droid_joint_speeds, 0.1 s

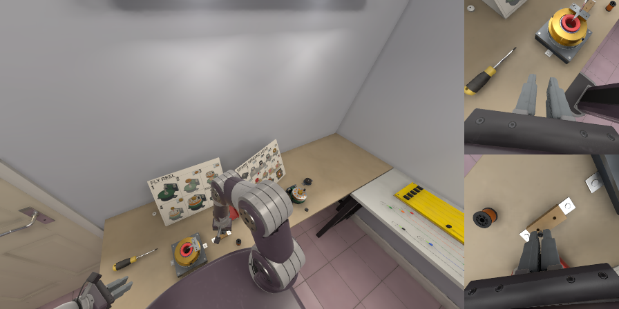R joints -10 28 83 65 0 5 39, 330 -139 53, 1 0 -100, 47 88 1, 8. L joints 56 30 46 108 67 37 -4, 275 285 184, 30 -54 -78, -87 -50 1, 20. Torso joints 866. Base. Camera 16 -36 947, 65 -33 -69, -45 -89 0

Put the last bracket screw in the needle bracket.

[-0.71, -0.32, -0.13, 0.30, -0.07, 0.14, 0.24, 1.00, 0.00, 0.00, 0.00, 0.00, 0.00, 0.00, 0.00, 0.79, 0.000, 0.000, 0.000, 0.00]
